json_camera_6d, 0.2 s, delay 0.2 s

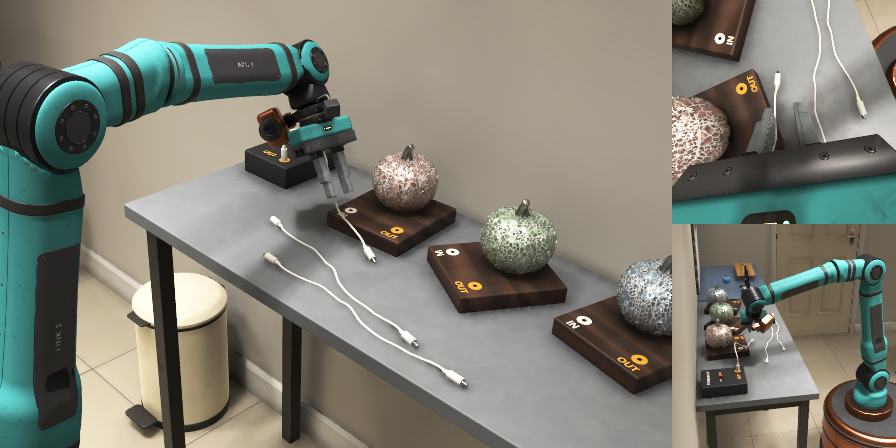R 5 -63 1501, 31 95 4, -78 27 -56, 26. Camera 1624, 3 -88 -48
{"arm": {"position": [0.005, -0.063, 1.501], "rotation": [0.540, -0.143, -0.830, -0.784, 0.273, -0.557], "gripper": 0.026}}

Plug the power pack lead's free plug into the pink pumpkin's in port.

{"arm": {"position": [0.041, -0.004, 1.495], "rotation": [0.484, 0.069, -0.873, -0.861, 0.218, -0.460], "gripper": 0.022}}
